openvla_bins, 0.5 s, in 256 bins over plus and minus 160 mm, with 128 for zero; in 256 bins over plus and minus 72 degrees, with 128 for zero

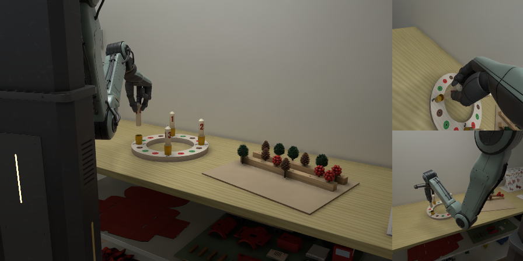R -237 -96 1576, 1 96 28, 49 -25 84, 12, tips 19 39 148, 31 69 149, 8 71 149, -13 52 68. Base. Camera 506, 1 -96 -26

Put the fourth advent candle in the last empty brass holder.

127 140 132 128 128 128 0 127 123 129 128 131 129 128 130 129 128 128 127 128 128 128
